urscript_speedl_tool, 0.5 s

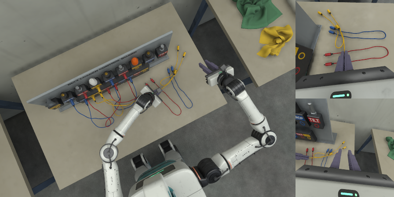R 308 1044 315, -32 71 63, 89 0 46, 26. L 77 1236 198, 39 85 36, 68 0 -73, 2. Base. Camera 1284, 0 99 12, 100 0 0

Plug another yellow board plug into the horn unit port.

speedl(in_tool([0.000, 0.000, 0.000, 0.00, 0.00, 0.00]), a=5) # right
rq_move(203) # right
speedl(in_tool([0.061, 0.016, -0.123, 0.00, 0.00, 0.00]), a=5) # left
rq_move(254) # left
set_base([0.000, 0.000, 0.000])
